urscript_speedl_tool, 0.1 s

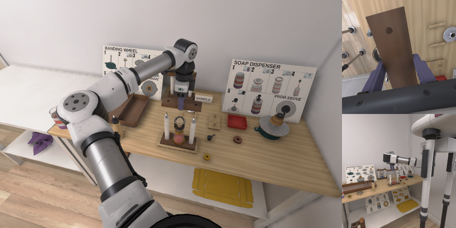R 48 440 525, 0 100 -1, 22 1 98, 53. Base. Head 13 44. Camera 661, 0 69 72, 100 0 0

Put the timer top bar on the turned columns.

speedl(in_tool([-0.005, -0.090, 0.014, 0.00, 0.00, 0.00]), a=5)
rq_move(154)
set_base([0.000, 0.000, 0.00])
set_head([0.00, 0.00])
